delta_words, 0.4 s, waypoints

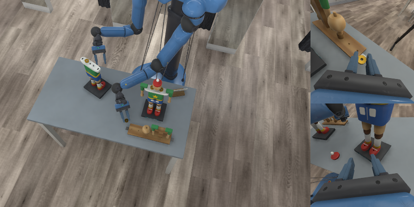R -318 1513 1078, 16 56 -82, -98 0 -19, 50. L -114 1570 656, 29 56 -78, -94 0 -35, 26. Base. Camera 1637, 5 89 45, 100 -5 0

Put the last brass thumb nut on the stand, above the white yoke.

R right 0 L left 22 up 8 away 28 cw 1 close 26 B500499500
